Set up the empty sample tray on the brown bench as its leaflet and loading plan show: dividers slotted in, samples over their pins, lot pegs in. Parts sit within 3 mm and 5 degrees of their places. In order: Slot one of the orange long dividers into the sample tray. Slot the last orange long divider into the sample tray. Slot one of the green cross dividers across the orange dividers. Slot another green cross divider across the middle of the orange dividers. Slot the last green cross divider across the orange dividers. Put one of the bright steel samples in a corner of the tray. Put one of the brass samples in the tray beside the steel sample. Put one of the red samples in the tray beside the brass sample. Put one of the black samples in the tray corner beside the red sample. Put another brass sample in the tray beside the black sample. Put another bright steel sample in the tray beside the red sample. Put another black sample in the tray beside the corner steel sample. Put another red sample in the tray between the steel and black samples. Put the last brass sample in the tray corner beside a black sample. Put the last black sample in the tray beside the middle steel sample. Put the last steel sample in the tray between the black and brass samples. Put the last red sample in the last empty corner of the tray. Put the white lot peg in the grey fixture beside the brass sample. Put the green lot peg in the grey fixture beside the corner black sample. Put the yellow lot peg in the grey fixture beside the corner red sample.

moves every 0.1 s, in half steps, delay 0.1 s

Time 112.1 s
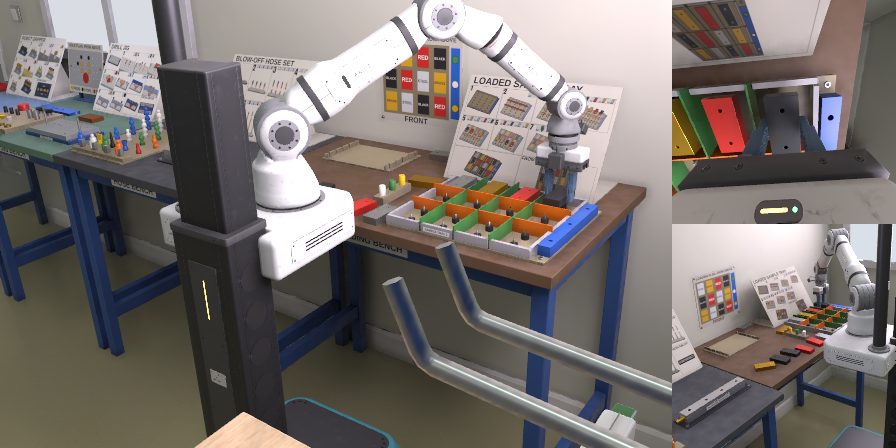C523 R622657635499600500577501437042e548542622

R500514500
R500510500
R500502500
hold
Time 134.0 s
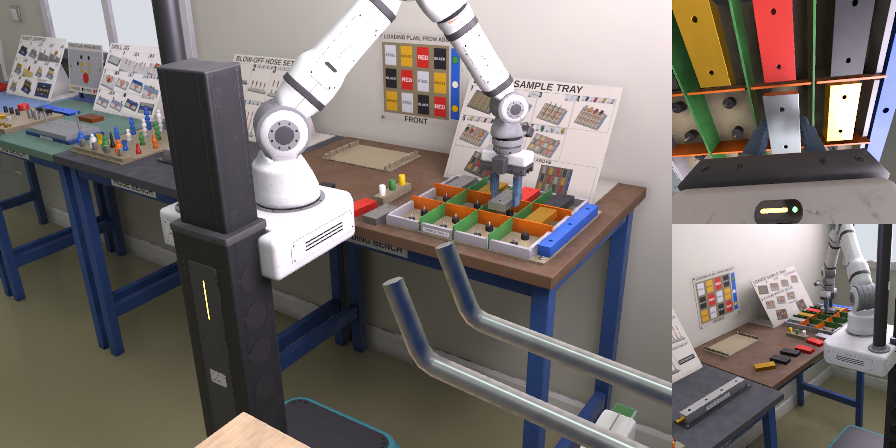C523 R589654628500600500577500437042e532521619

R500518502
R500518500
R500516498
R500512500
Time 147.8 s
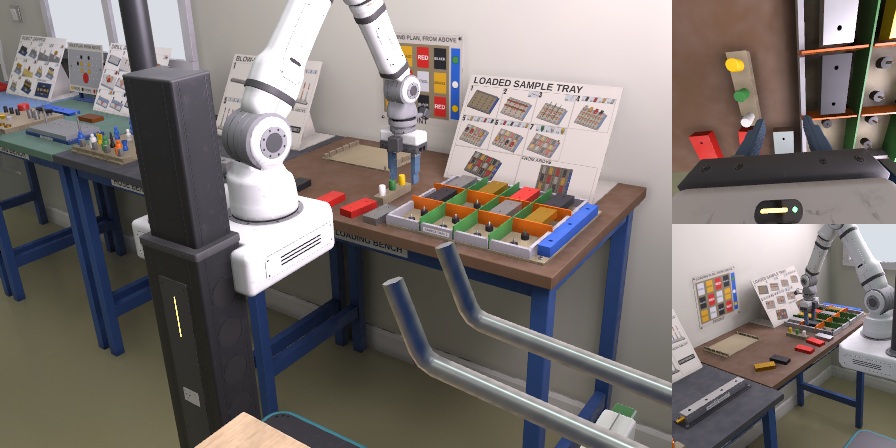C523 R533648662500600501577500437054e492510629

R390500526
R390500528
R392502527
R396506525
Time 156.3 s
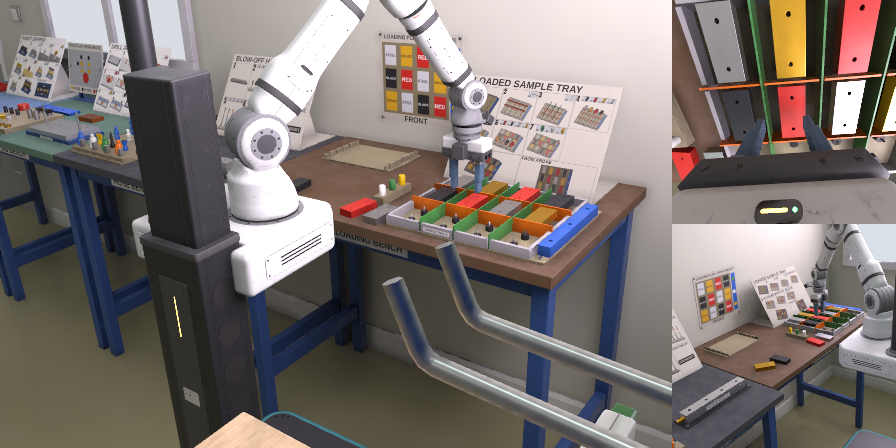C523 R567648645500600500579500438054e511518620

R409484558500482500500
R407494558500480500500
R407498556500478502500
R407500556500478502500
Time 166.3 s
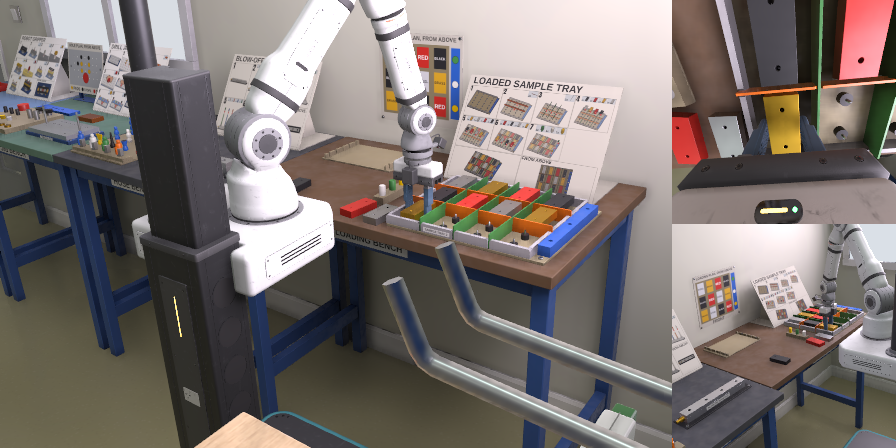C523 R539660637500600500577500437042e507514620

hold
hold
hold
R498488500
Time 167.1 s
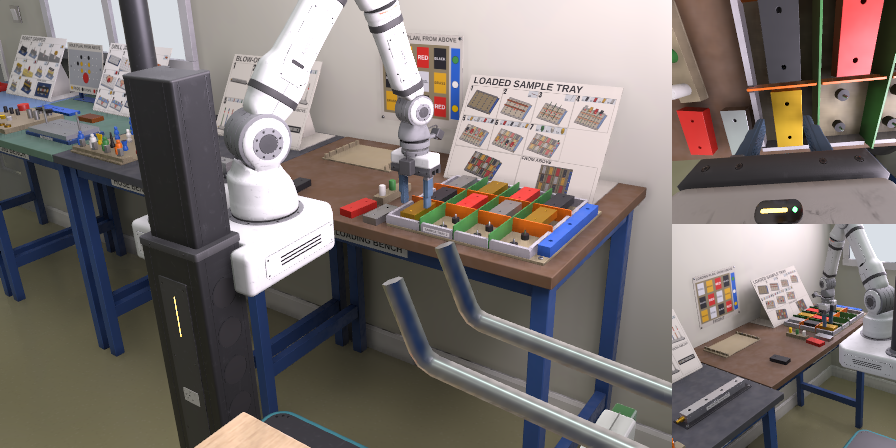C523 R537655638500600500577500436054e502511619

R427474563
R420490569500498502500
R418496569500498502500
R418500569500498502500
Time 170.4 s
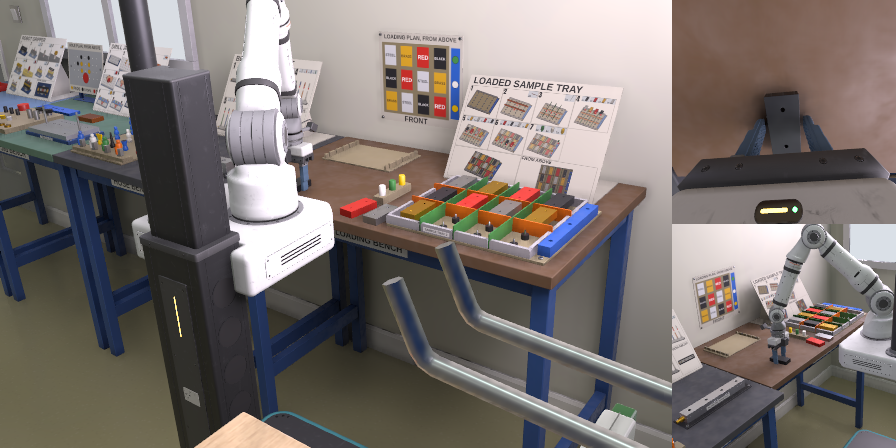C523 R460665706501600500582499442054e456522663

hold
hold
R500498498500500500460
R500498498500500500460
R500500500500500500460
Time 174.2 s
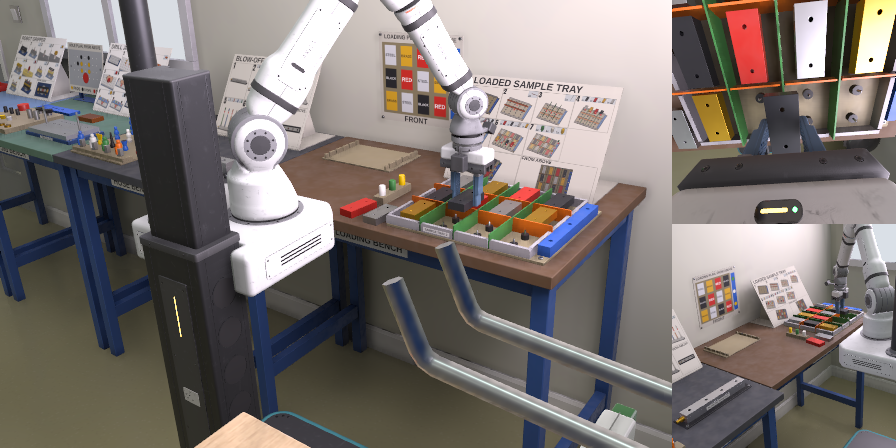C523 R564647616500600501577501437042e510513604

R530520477
R511518491
R502512498
R500506500
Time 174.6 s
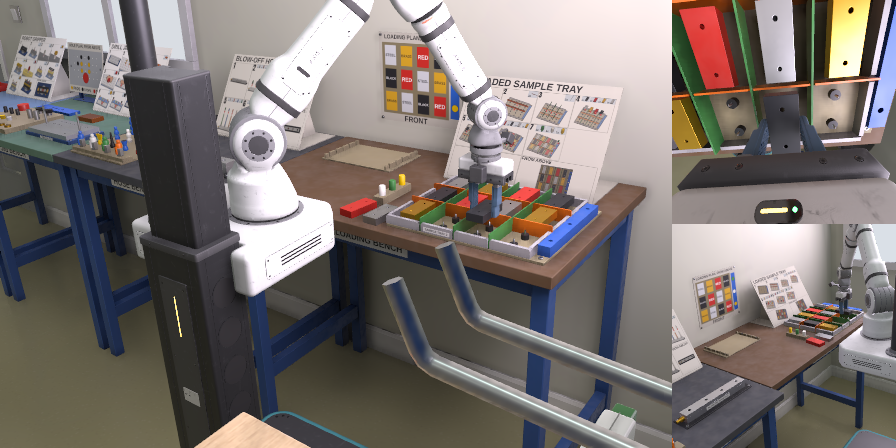C523 R573652609500600501578500437042e517518601

R500500500
hold
hold
R498504498
R498514496500500502500
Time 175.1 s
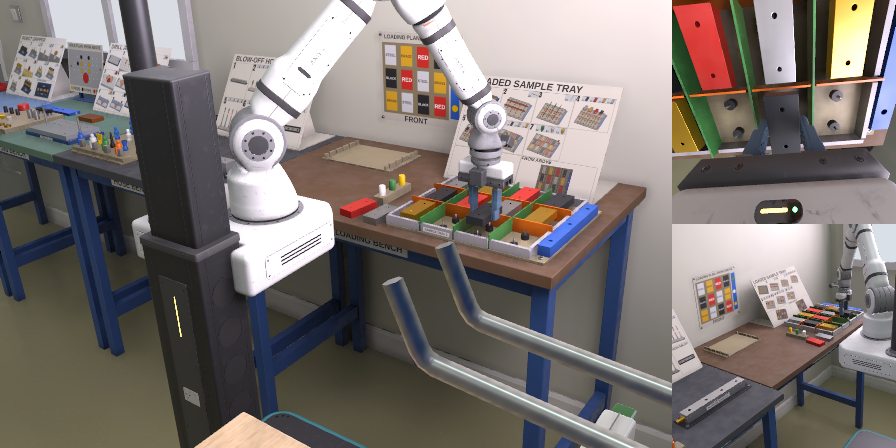C523 R573653609500600501578500437042e517518601

R498520496
R500520498
R500518500
R498516500
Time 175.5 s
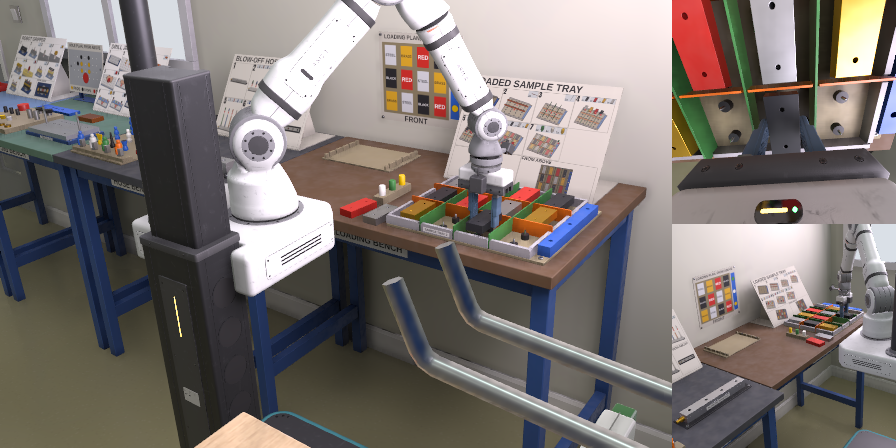C523 R572658608499600501578501437042e520521601

R498510500
R500504500
hold
hold
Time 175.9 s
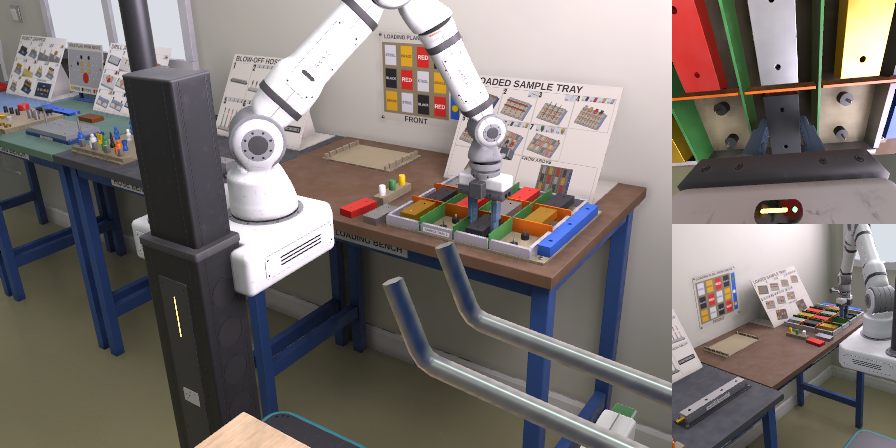C523 R572660608500600500578501437042e522522602

R500496500
hold
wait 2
R500500500500500500514
R500500500500500500512
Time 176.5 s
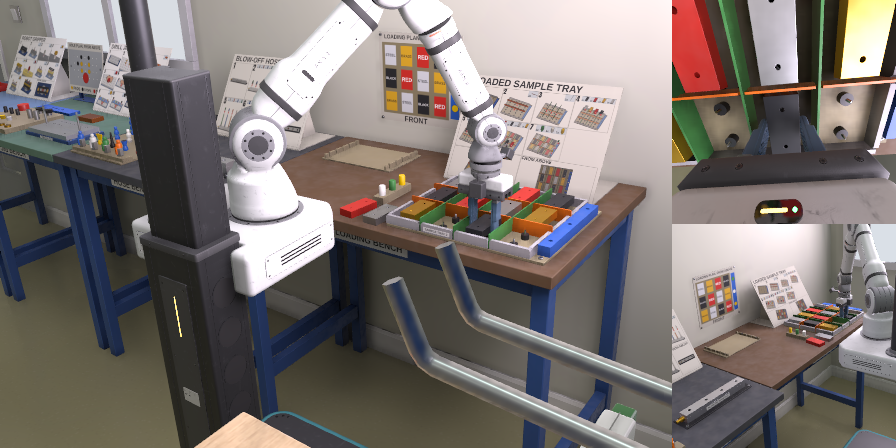C523 R572660608499600501578501437042e522522602

hold
hold
R500494500
R500480500
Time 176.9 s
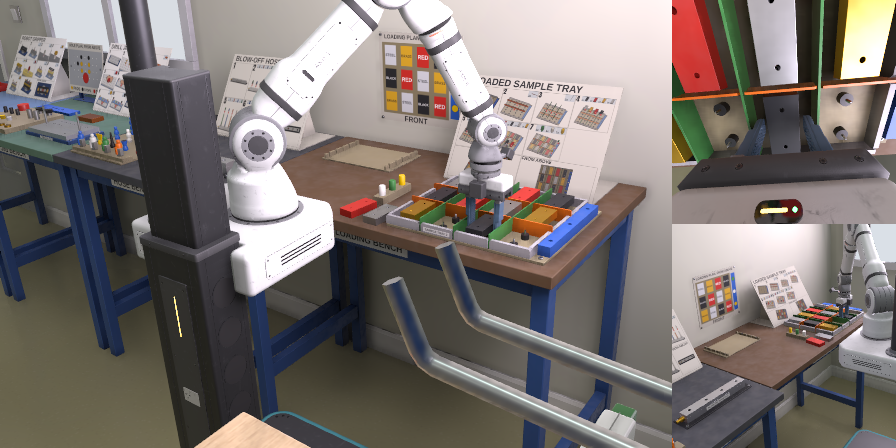C523 R572660608499600501578501437054e522522602

R488462503
R463450511
R436450522500502500500
R412466530
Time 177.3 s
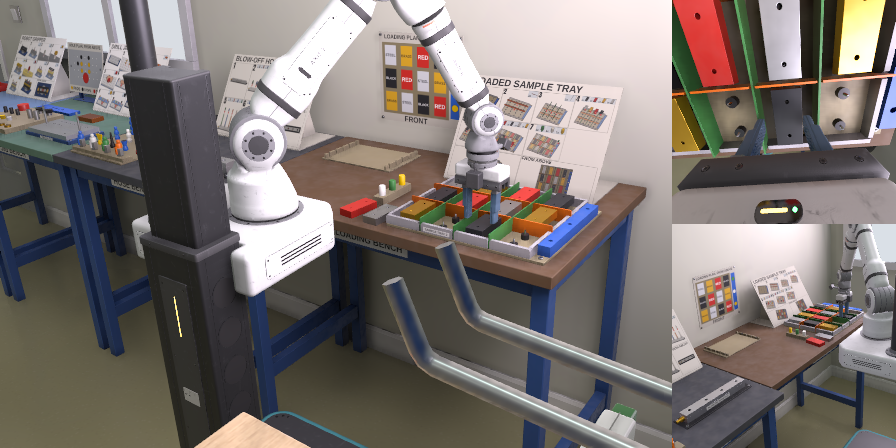C523 R569653610500600501577501437054e516517602

R401484537500502500500
R399494539500502500500
R399498543500502500500
R402500551500504502500
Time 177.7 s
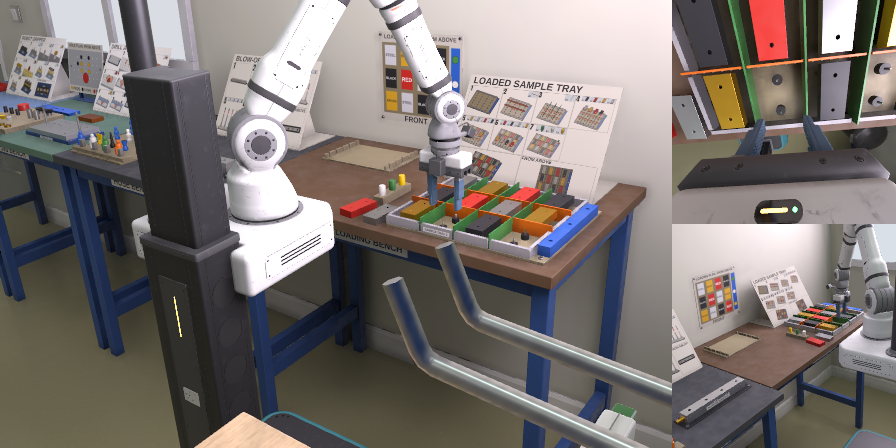C523 R552648616500600500577500436054e503508606

R409500558
R418502569500502502500
R426502577500502500500
R432506576
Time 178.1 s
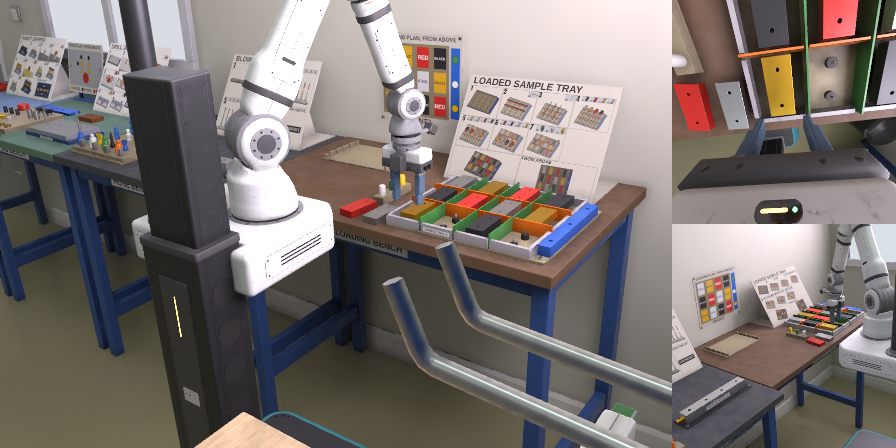C523 R529648630500600500575500434054e493504613

R442510567
R458516552
R473520534
R487522517
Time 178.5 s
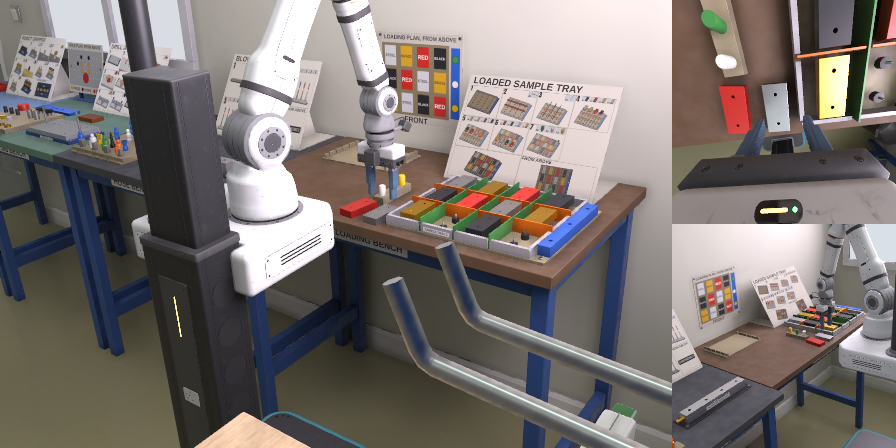C523 R517650644501600499575499434054e488505622

R496516504
R500510500
hold
hold
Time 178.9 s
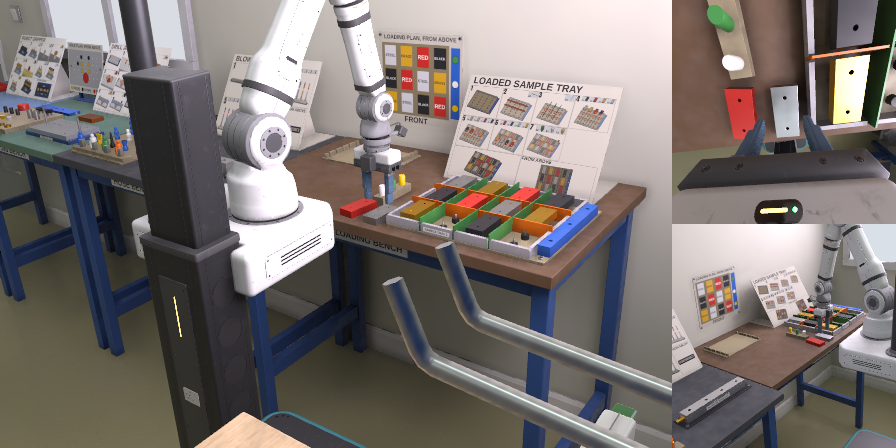C523 R515654646500600500575500433054e490507626

hold
R504514500500502500500
R506528499
R504540502
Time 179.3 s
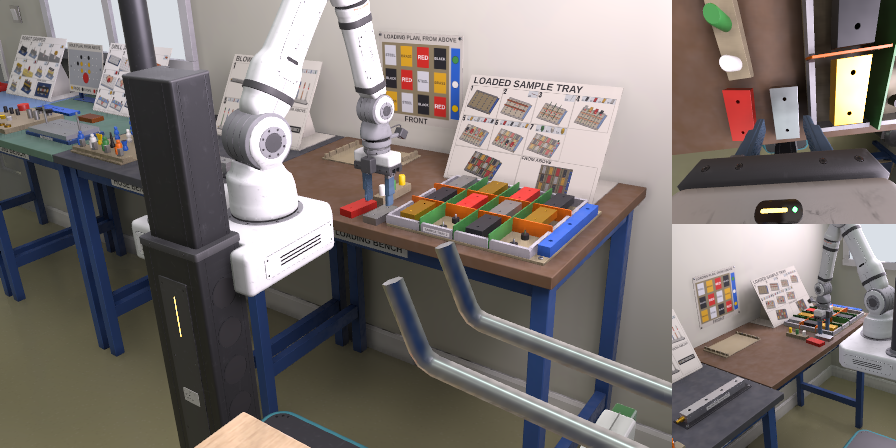C523 R516655646500600500574500433054e492508626

R502540502
R500534500500500500500
R500524500
R500514500
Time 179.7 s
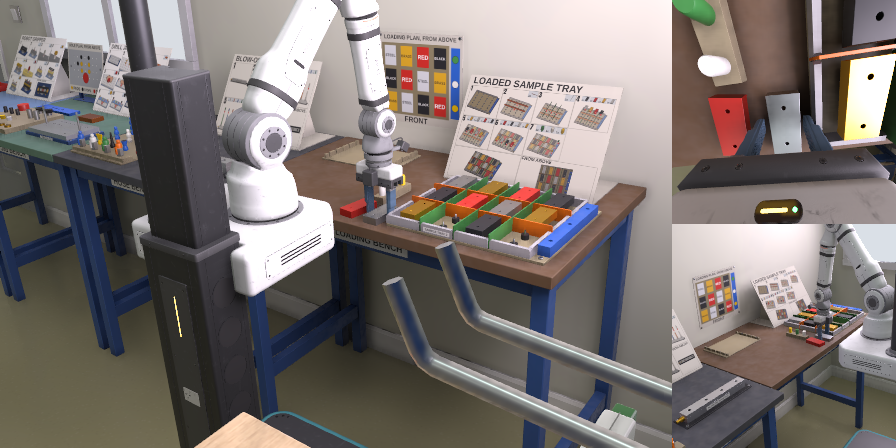C523 R516664646500600499574500433054e498514632

hold
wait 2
R500500500500500500460
R500500500500500500460
R500500500500500500460
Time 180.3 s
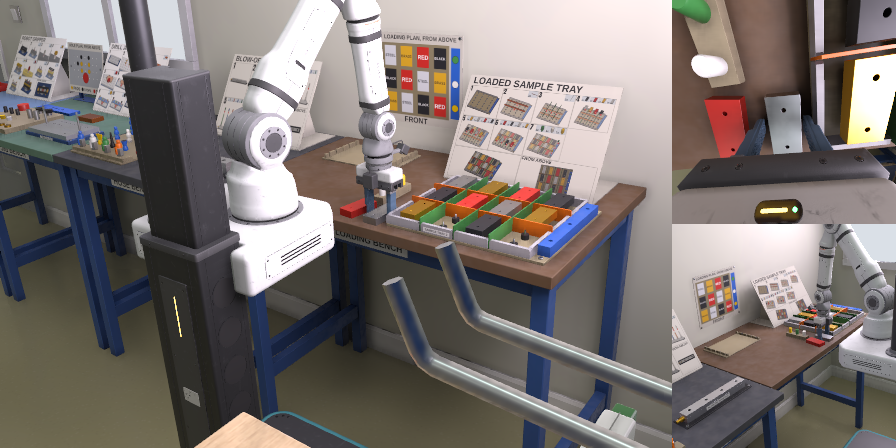C523 R516665646500600500574500433054e500515633

R500500500500500500460
R500500500500500500460
R500500500500500500490
R500492498500500500490
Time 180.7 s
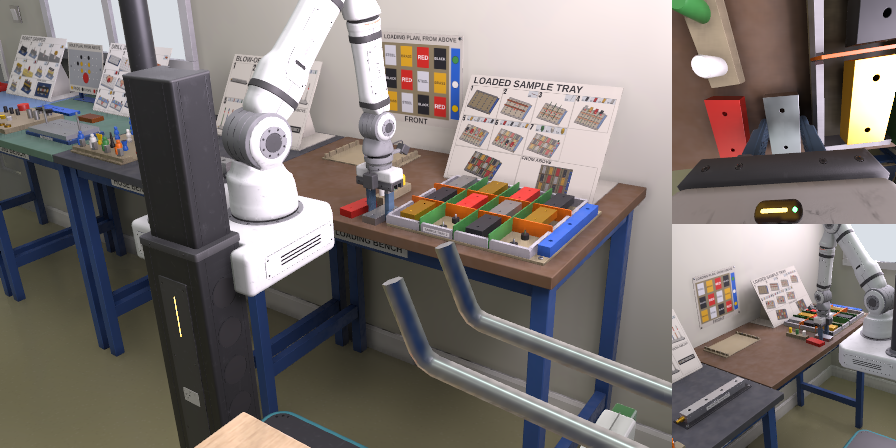C523 R516665646500600500574500433042e500515633

R500476498500500500490
R508452495
R519430488
R536424477500498500500
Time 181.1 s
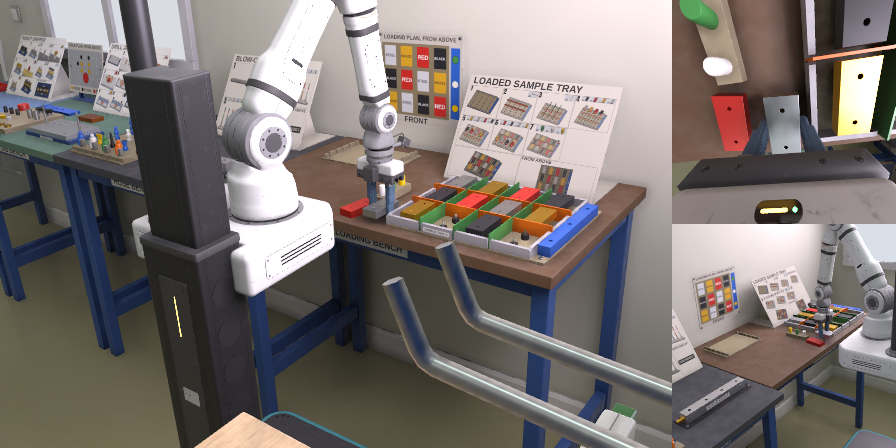C523 R517659645500600500574500433042e496512629

R557434465500496500500
R574454455
R584472451500498500500
R588488448500496500500
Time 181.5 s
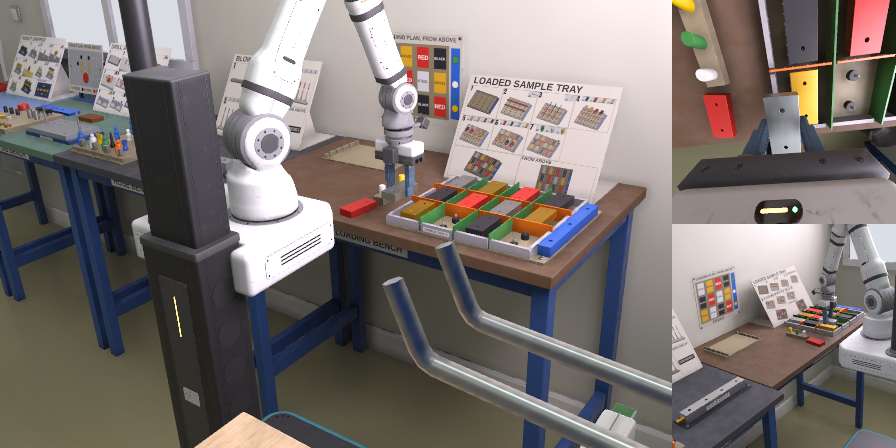C523 R528647639499600500575500434042e492505617

R588498448
R584504451500498498500
R573508458500498498500
R557514467
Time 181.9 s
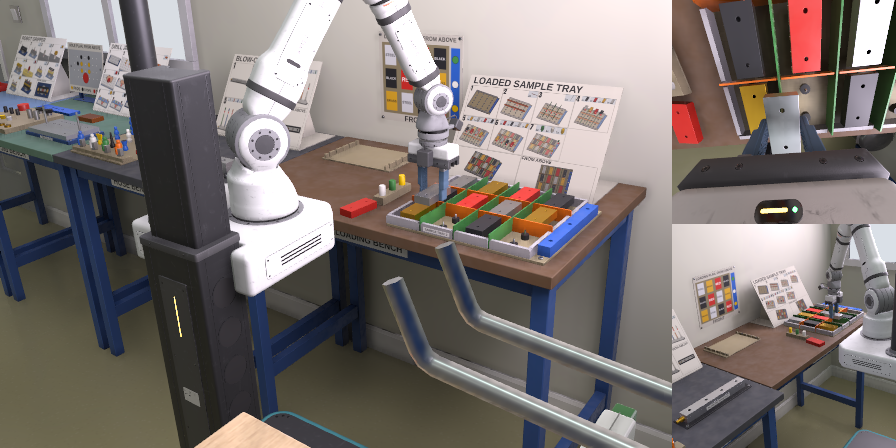C523 R548647627499600501577501436042e500508611

R538520477
R521522488
R508518495
R502510500
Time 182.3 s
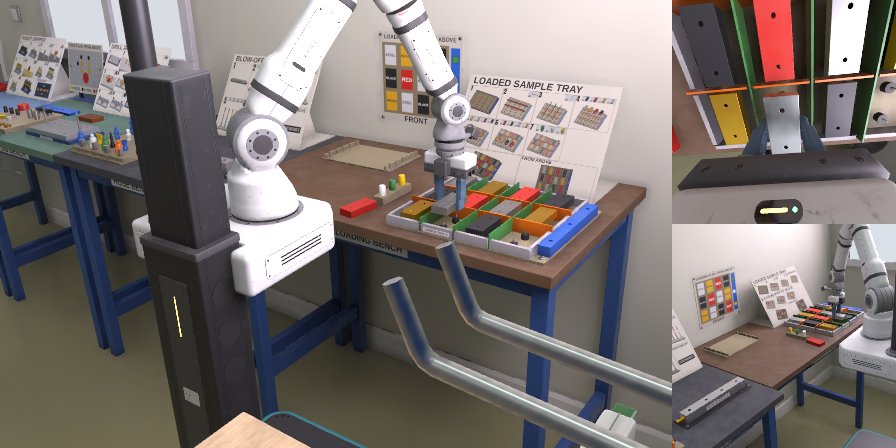C523 R555652622500600500577501436042e508512609

R500502500
hold
hold
R498508500
R498518502
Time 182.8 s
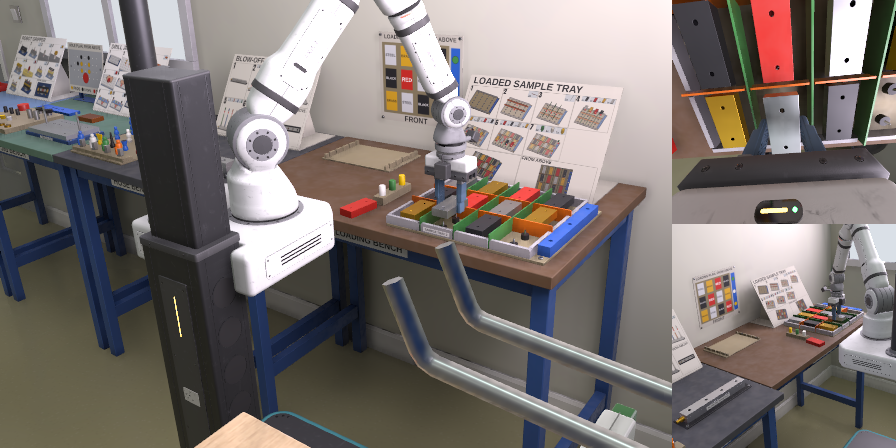C523 R556653622500600500577500436042e509513609

R500522502
R500518500
R500518500
R500518500
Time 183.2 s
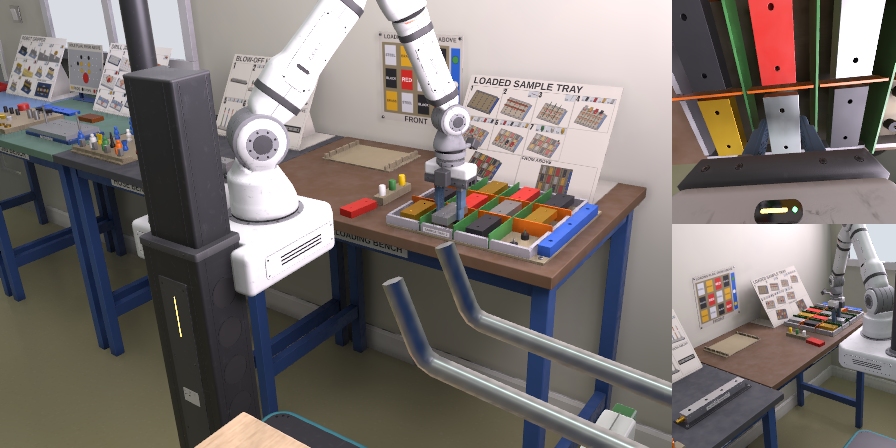C523 R555658623500600500577500436042e513516610

R500512500
R500504500
hold
hold
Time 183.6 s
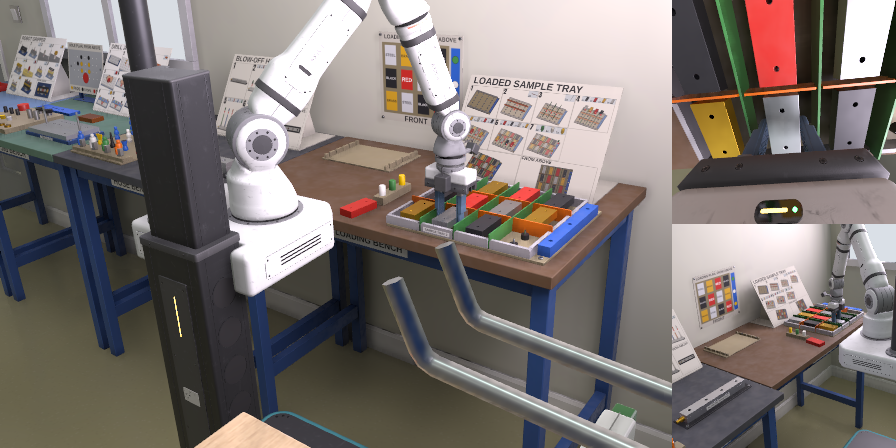C523 R556661623500600500577500436042e515518611

R500496500
hold
hold
hold
R500500500500500500514
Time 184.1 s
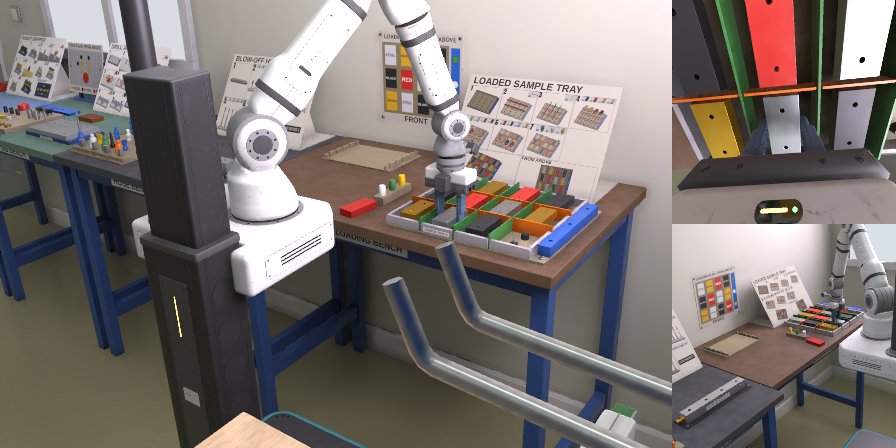C523 R556661623500600500577500436042e515518611

R500500500500500500512
hold
hold
R500494500
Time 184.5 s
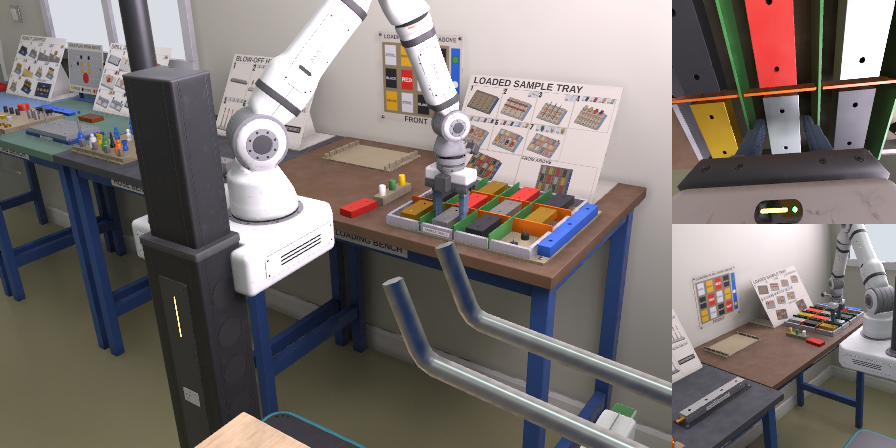C523 R556661623500600500577500436054e515518611

R498480500
R492460503
R479438512
R460430526500502500500
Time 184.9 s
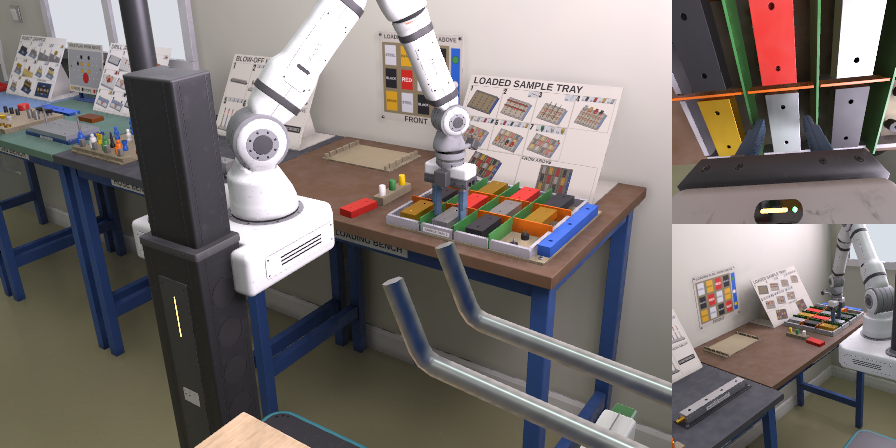C523 R555658623500600500577500436054e511515610

R435444542500504500500
R418466553500506500500
R411484558500508500500
R409494560500508502500
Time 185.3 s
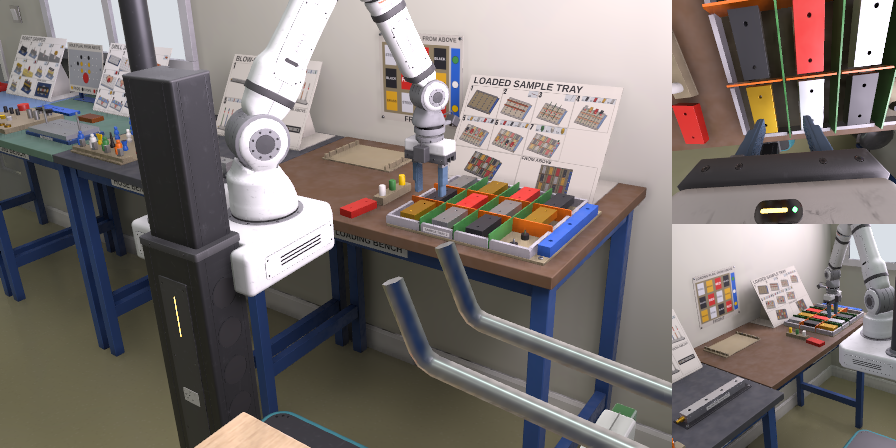C523 R545645630500600500576500435054e496506612

R409498560500508502500
R409500560500508502500
R409504560500508502500
R413510560502508500500
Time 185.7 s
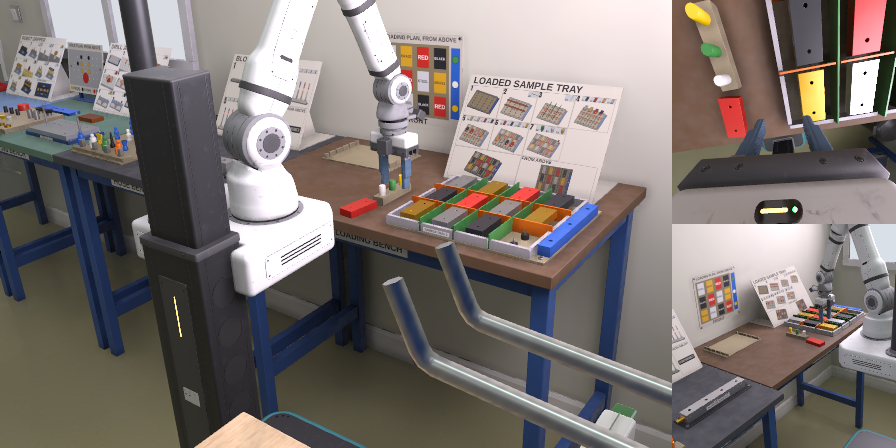C523 R523643644500600500571499430054e486503618

R419520557502506500500
R432530546500504502500
R455538532
R475538516
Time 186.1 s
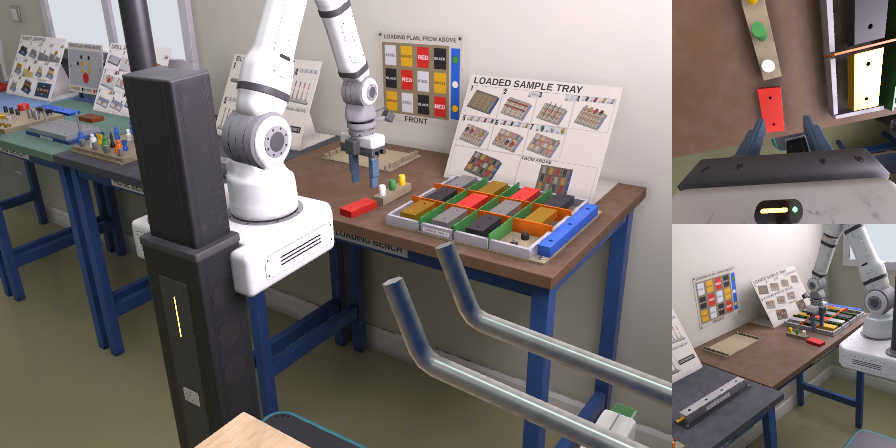C523 R506647656501600499568499427054e480503626

R491530507
R498518502
R500510500
R500504500
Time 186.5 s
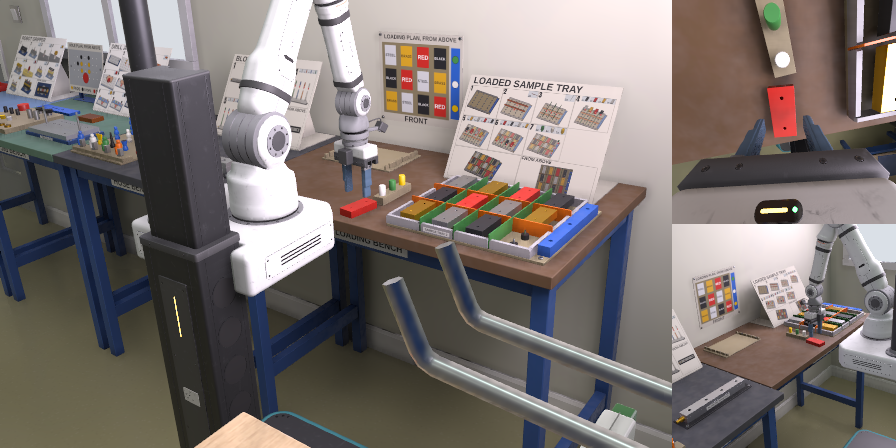C523 R503653659500600499567500426054e482507633

hold
hold
R500514502
R500528502
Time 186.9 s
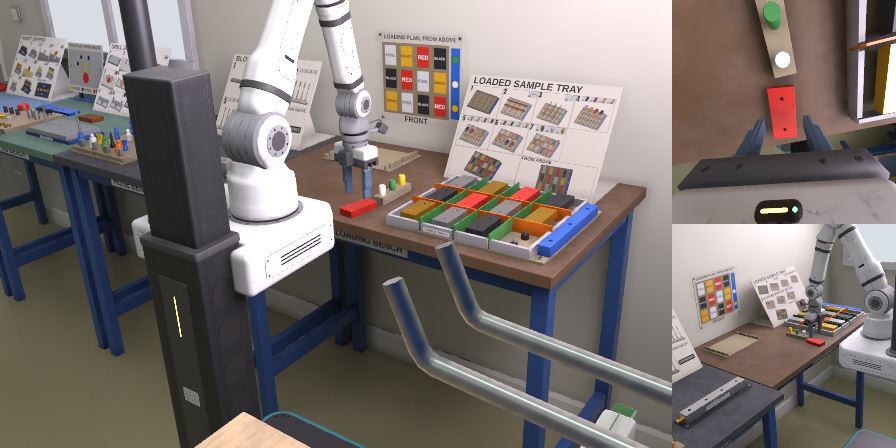C523 R503654659500600500568500426054e483507633

R500538502
R500540502
R500534502
R500524500
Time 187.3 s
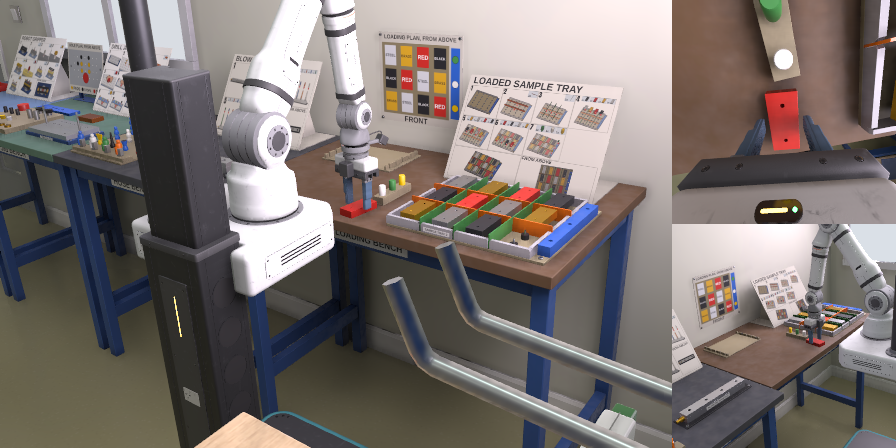C523 R503663659500600499568500426054e487512640

R500512500
R500504500
hold
hold
hold
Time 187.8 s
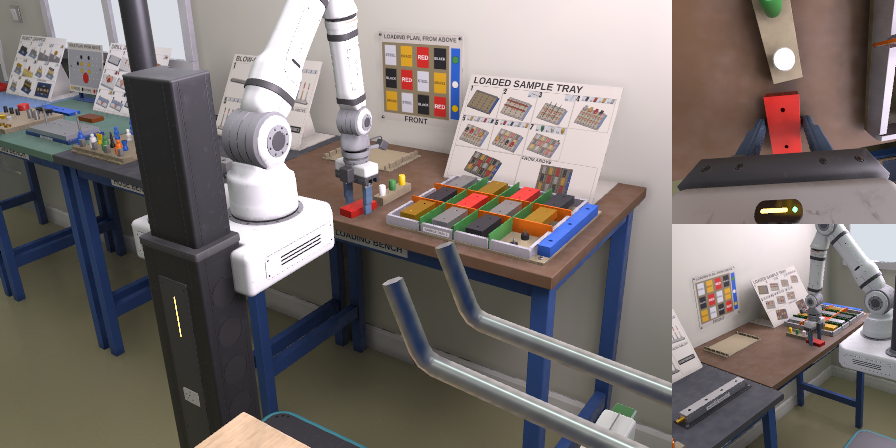C523 R503665659500600500568500426054e490515642

R500500500500500500460
R500500500500500500460
R500500500500500500460
R500500498500500500460
R500500500500500500490
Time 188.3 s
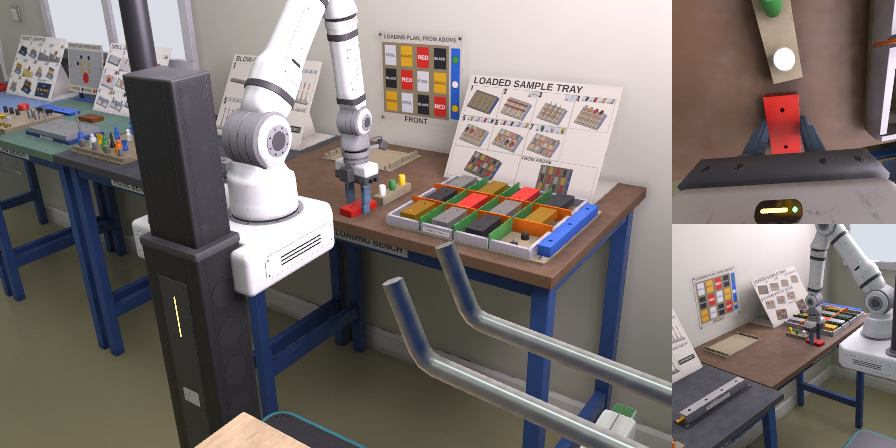C523 R503665659500600500568500426042e490515642

R500500500500500500490
R500490500500500500490
R502474498
R509452491
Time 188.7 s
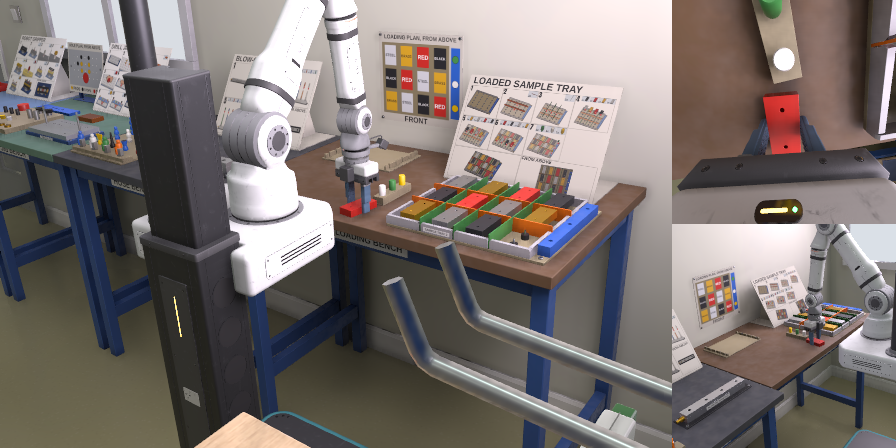C523 R503665659500600500568500426042e489514642

R523430482500498500500
R541428468
R560442453500498500500
R576464445500496500500
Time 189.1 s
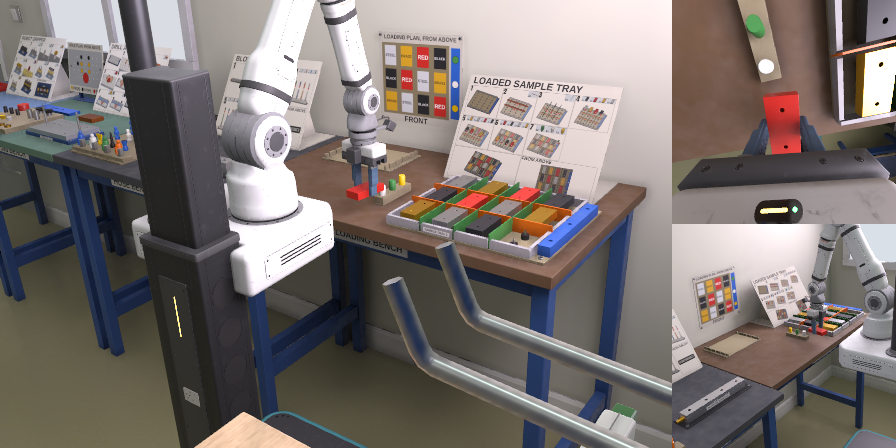C523 R509650654500600500568500427042e484506629

R583480441
R585492438498496498500
R587496438498494498500
R587498436
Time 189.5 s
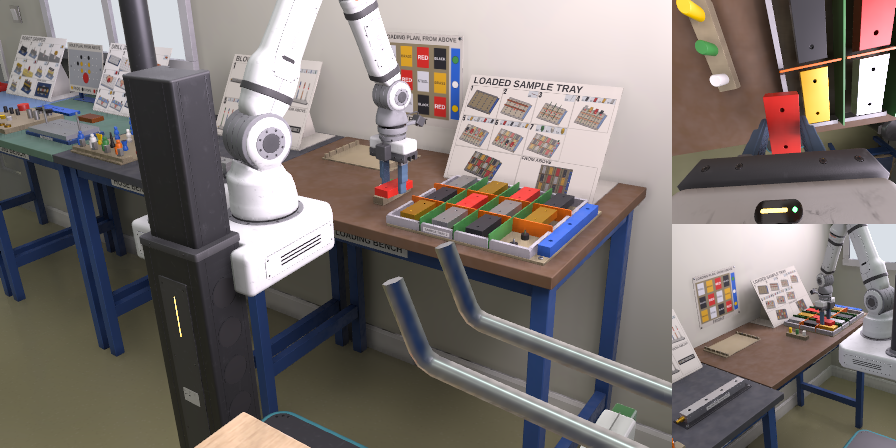C523 R527647641500600500571500429042e489504618

R587500436500496500500
R585500436500496500500
R587500438500496498500
R587500438498494498500
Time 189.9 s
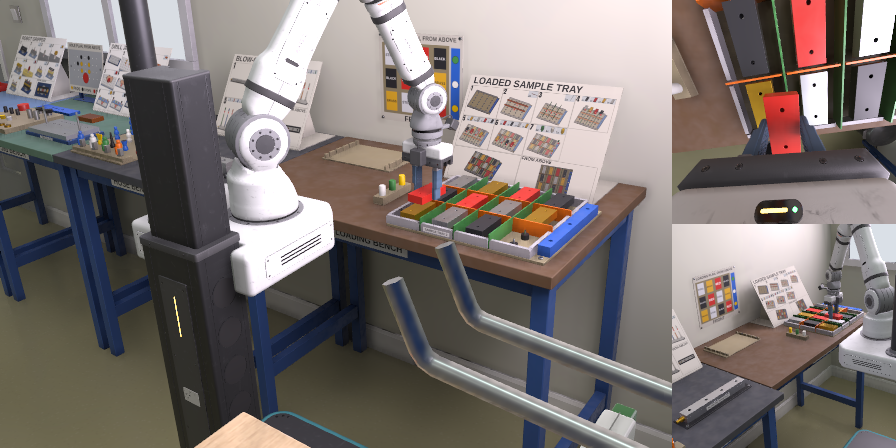C523 R545646627499600501573501431042e499507611

R587500438
R587500438500496498500
R585500436500496498500
R585500436500496500500
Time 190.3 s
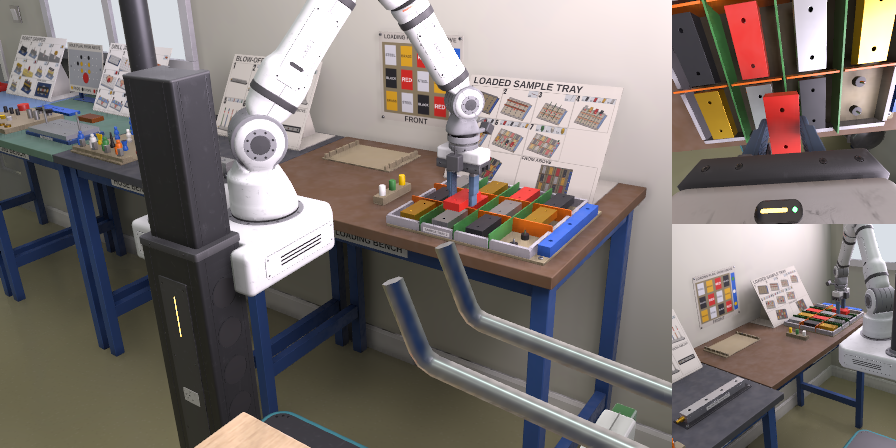C523 R561647615500600501575501434042e508511604

R587502438500496500500
R583506441498496498500
R576510445
R558514457
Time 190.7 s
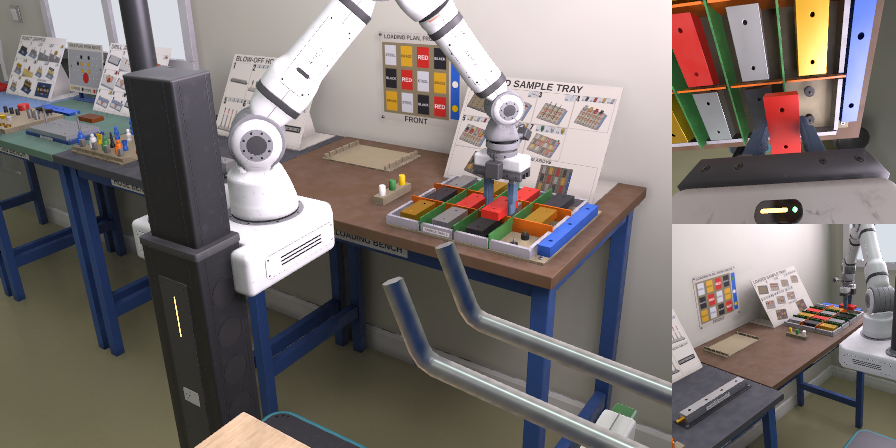C523 R581648600500600500577500436042e517518597

R542522470500500500500
R525524484
R509520493
R502512498
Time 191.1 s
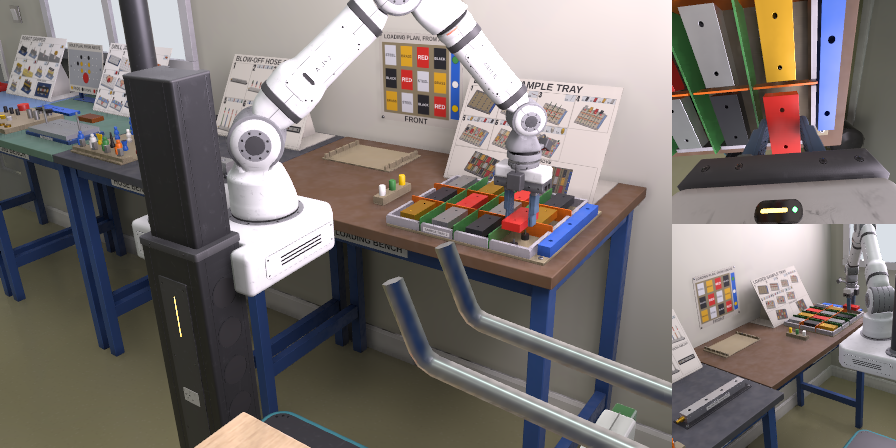C523 R589652595499600500577501436042e525525594

R498504500
hold
R500500500
hold
hold
